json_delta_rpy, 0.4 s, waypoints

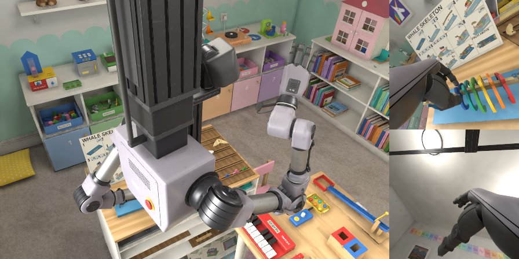R 461 -76 909, 87 49 4, -3 -3 100, 96, tips 15 -12 123, 26 105 124, 5 106 125, -16 106 122, -40 102 103. L 109 398 113, 1 3 -100, 8 -100 -3, 13, tips 15 -27 124, 22 -65 126, 5 -44 67, -12 -42 59, -27 -39 54. Base. Camera -365 -600 1388, 48 60 -64, 79 -62 2

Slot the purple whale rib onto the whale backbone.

{"right": {"thumb": {"thumb_x": 0.0, "thumb_y": 0.1, "thumb_z": 0.0}, "index": {"index_x": 0.0, "index_y": -0.1, "index_z": 0.0}, "ring": {"ring_x": 0.0, "ring_y": -0.1, "ring_z": 0.0}}, "left": {"position": {"x": 0.0, "y": 0.0, "z": 4.0}, "grip": 0.14, "thumb": {"thumb_x": 0.0, "thumb_y": 0.4, "thumb_z": 0.0}, "index": {"index_x": -0.5, "index_y": -0.8, "index_z": 0.0}, "middle": {"middle_x": 0.0, "middle_y": 0.9, "middle_z": 6.7}, "ring": {"ring_x": 0.0, "ring_y": 0.8, "ring_z": 6.1}, "little": {"little_x": 0.1, "little_y": 1.1, "little_z": 5.5}}, "base": {"forward": 0.1, "left": 0.0, "turn_left": 0.0}}
